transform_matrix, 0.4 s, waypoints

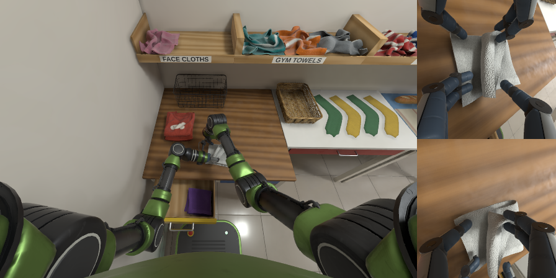R 598 -52 814, -1 -34 -94, -26 -91 33, 54, tips 0 -34 145, 12 37 147, -12 37 145. L 504 -25 814, 33 -54 -78, -44 -81 38, 48, tips 0 33 145, 12 -32 147, -12 -32 146. Base. Head 0 57. Camera 104 0 1639, 54 0 -84, 0 -100 0
right matrix: 0.966 -0.259 -0.007 0.598 -0.245 -0.907 -0.341 -0.052 0.082 0.331 -0.940 0.814; gripper: 0.054; thumb: 0.000 -0.034 0.145; index: 0.012 0.037 0.147; middle: -0.012 0.037 0.145
left matrix: 0.836 -0.441 0.325 0.504 -0.220 -0.814 -0.538 -0.025 0.502 0.378 -0.778 0.814; gripper: 0.048; thumb: 0.000 0.033 0.145; index: 0.012 -0.032 0.147; middle: -0.012 -0.032 0.146
base: 0.000 0.000 0.000
head: 0.000 0.999

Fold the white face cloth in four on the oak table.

right matrix: 0.966 -0.258 -0.007 0.598 -0.245 -0.907 -0.341 -0.050 0.082 0.331 -0.940 0.822; gripper: 0.023; thumb: 0.000 -0.033 0.146; index: 0.012 0.031 0.147; middle: -0.012 0.031 0.147
left matrix: 0.836 -0.442 0.325 0.503 -0.221 -0.814 -0.538 -0.023 0.502 0.378 -0.778 0.821; gripper: 0.046; thumb: 0.000 0.032 0.145; index: 0.012 -0.031 0.147
head: 0.000 0.998
